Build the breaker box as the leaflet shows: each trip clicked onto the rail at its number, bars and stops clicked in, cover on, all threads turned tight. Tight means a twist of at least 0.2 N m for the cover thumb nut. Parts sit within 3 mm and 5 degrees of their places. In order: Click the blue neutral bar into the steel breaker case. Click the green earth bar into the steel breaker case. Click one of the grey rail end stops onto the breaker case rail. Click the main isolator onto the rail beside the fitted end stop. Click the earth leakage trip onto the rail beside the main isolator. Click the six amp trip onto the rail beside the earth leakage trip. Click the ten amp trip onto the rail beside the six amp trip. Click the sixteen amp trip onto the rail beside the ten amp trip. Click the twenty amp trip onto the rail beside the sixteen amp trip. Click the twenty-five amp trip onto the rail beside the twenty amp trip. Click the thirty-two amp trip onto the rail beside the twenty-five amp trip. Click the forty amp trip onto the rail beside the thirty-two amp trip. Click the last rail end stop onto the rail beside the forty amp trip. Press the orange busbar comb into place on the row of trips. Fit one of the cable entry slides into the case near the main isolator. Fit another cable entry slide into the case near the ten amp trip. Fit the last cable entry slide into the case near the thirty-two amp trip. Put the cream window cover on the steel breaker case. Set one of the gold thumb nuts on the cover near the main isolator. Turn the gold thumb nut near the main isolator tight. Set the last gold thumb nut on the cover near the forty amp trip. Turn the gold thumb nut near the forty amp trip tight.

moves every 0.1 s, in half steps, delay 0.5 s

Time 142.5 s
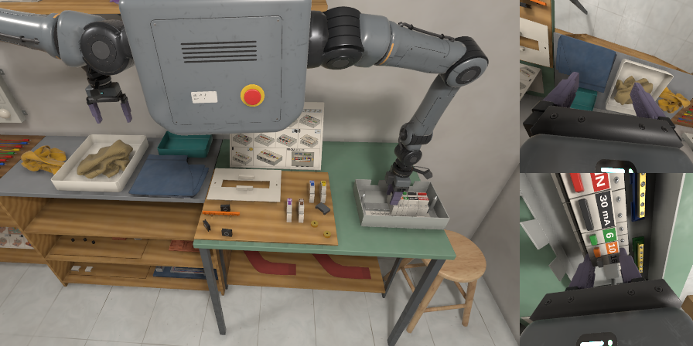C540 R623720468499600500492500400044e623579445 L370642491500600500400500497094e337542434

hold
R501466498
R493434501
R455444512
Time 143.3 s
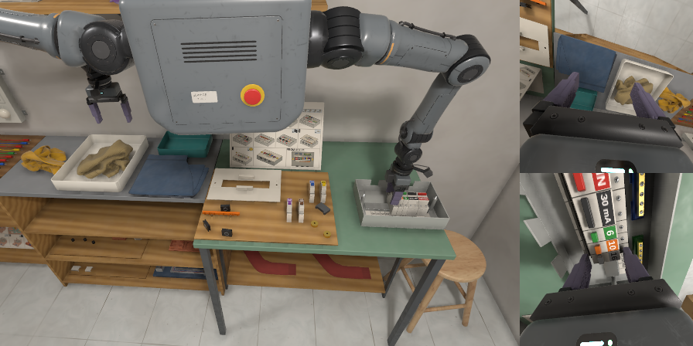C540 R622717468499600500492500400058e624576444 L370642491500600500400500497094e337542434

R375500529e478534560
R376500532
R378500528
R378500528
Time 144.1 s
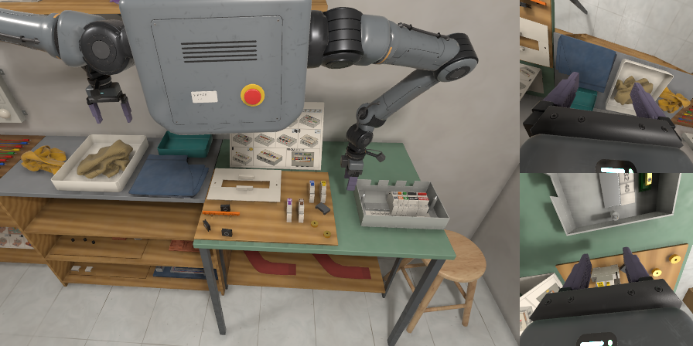C540 R579708479500600500493500400058e621580454 L370642491500600500400500497094e337542434

hold
hold
hold
R500524500
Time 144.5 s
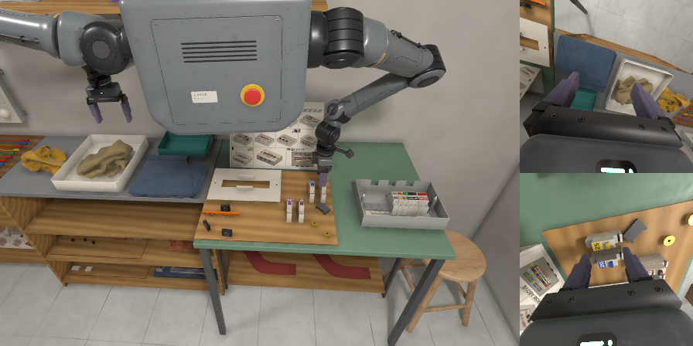C540 R554708484499600500493500400058e611590467 L370642491500600500400500497094e337542434

R501550498
R497554496
R498544499
R499526502
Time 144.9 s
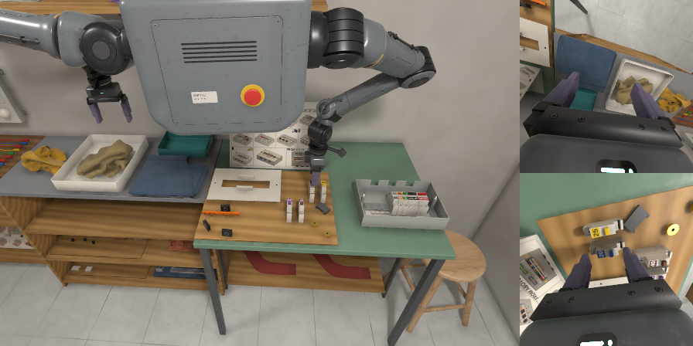C540 R550708485500600500493500400058e608592471 L370642491500600500400500497094e337542434

hold
hold
R500498500500500500460
R500500500500500500460
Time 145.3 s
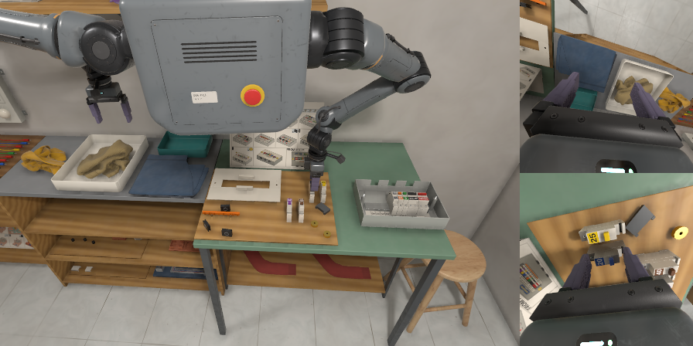C540 R550716485500600500493500400058e605596471 L370642491500600500400500497094e337542434

R500500500500500500460
R500500500
R500500500500500500460
R500500500500500500490
R500500500500500500490
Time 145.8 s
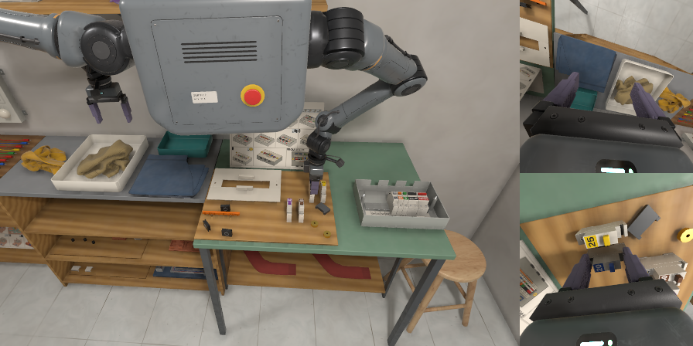C540 R549720485500600500493500400058e604598471 L370642491500600500400500497094e337542434

R500500500500500500490
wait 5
R500468500
R502432501500498500500
R506404501500494500500e531446495
R512398497500486500500
R532428493501460498500
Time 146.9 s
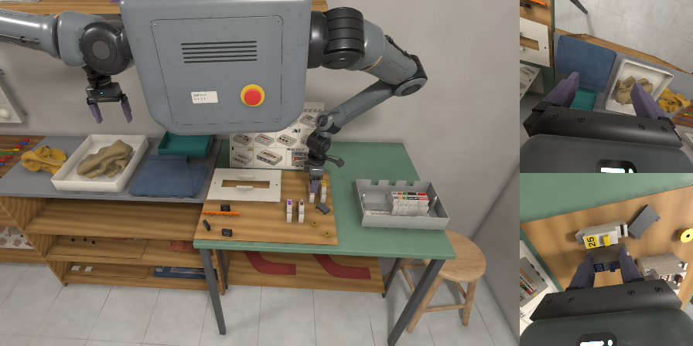C540 R549720485499600500493500400044e604598471 L370642491500600500400500497094e337542434

R551468486498434499500
R557490483498424499500
R558498485500424500500
R558502485500424500500
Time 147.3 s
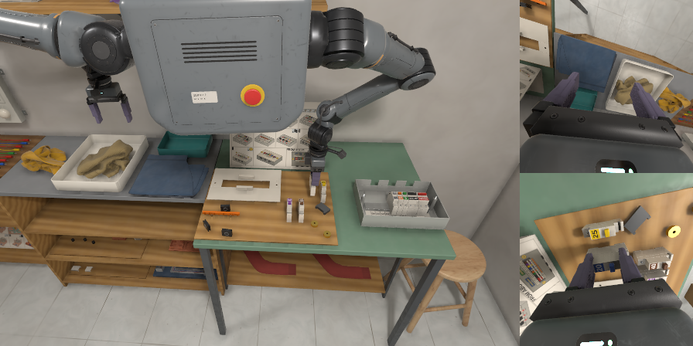C540 R550707485499600500495500400044e609591470 L370642491500600500400500497094e337542434

R558502485500424500500
R558502485502422501500
R558502485502422501500
R558502485500424500500
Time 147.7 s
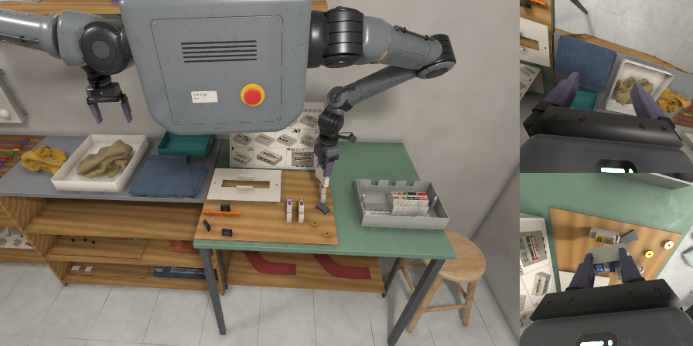C540 R559697483500600500536500407044e616581464 L370642491500600500400500497094e337542434

R560502486501424498500
R558502485500422500500
R558502485500422500500
R560502486500422500500
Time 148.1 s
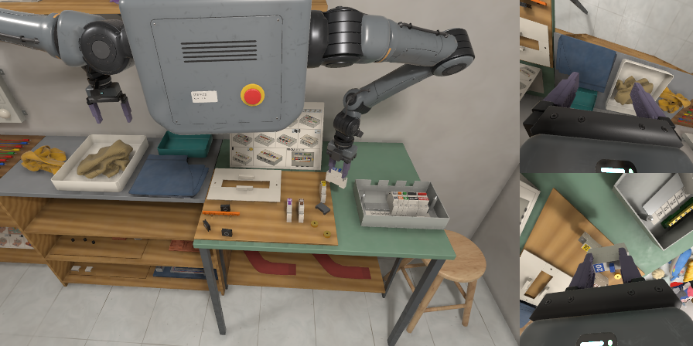C540 R572697480500600500582500443044e621576455 L370642491500600500400500497094e337542434

R558502485500422500500
R558502485500422500500
R556500485501422498500
R559500484501424498500
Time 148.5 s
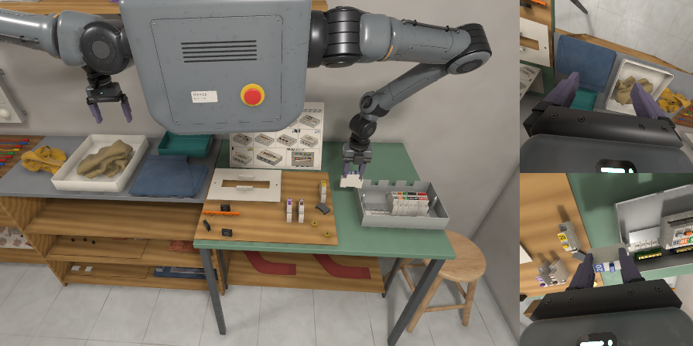C540 R585698476500600500600500497044e625571447 L370642491500600500400500497094e337542434

R558502485500424500500
R557502487500422500500
R554502488500426500500
R545500488500440500500
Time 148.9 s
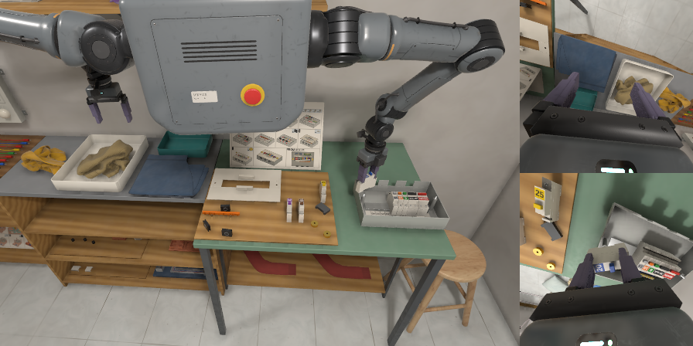C540 R597698473500600500585500553044e626567440 L370642491500600500400500497094e337542434

R532500493500456500500
R517500497501476498500
R505500498
hold
